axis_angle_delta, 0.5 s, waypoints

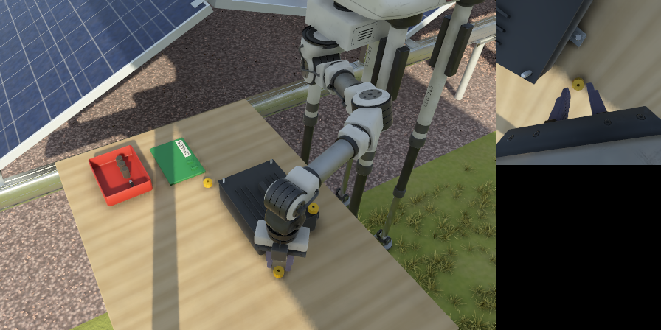R 692 460 48, 0 0 -100, -74 67 0, 32. Base. Camera 1036 902 914, -36 -61 -70, -86 51 0

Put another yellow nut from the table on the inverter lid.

position: 0.0 0.0 -2.9; rotation: 0.02 -0.01 1.00 3.0
base: 0.0 0.0 0.0
